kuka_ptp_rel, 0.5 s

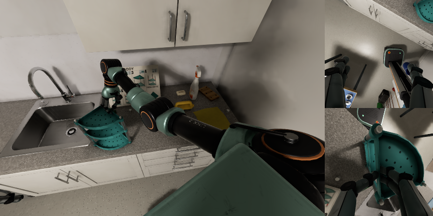R joints 61 -11 40 14 -104 -95, 652 -46 262, -10 32 -94, -30 89 33, 0, tips 0 -9 143, 12 5 146, -12 5 146. L joints -15 128 129 -68 55 -53, 381 352 348, 0 0 -100, 0 -100 0, 126, tips 0 75 145, 12 -74 147, -12 -74 147. Torso joints 934. Base. Head -32 48. Camera 122 -40 784, 57 -36 -74, -53 -85 0

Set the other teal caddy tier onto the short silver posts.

R: PTP_REL {A1 0.10, A2 0.00, A3 -0.28, A4 0.01, A5 0.18, A6 -0.04}
R: GRIP(7.0)
R: SET_thumb({thumb_x 0.0, thumb_y -28.2, thumb_z 12.1})
R: SET_index({index_x 0.0, index_y 25.4, index_z 10.3})
R: SET_middle({middle_x 0.0, middle_y 25.9, middle_z 10.7})
